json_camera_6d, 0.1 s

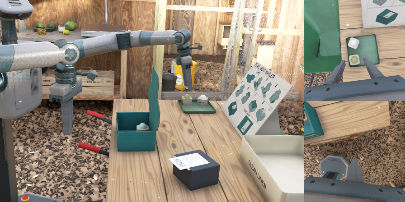R -273 96 1180, -5 94 33, -27 31 -91, 0. L 191 -81 1905, 16 92 36, 15 33 -93, 72. Base. Camera 1510, 5 -94 -33
{"right": {"position": [-0.273, 0.096, 1.180], "rotation": [0.961, 0.133, -0.241, -0.271, 0.310, -0.911], "gripper": 0.000}, "left": {"position": [0.191, -0.081, 1.905], "rotation": [0.976, -0.202, 0.084, 0.149, 0.333, -0.931], "gripper": 0.072}, "base": [0.000, 0.000, 0.000]}

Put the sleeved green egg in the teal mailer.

{"right": {"position": [-0.273, 0.096, 1.180], "rotation": [0.961, 0.133, -0.241, -0.271, 0.311, -0.911], "gripper": 0.000}, "left": {"position": [0.189, -0.064, 1.912], "rotation": [0.976, -0.202, 0.084, 0.150, 0.333, -0.931], "gripper": 0.072}, "base": [0.000, 0.000, 0.000]}
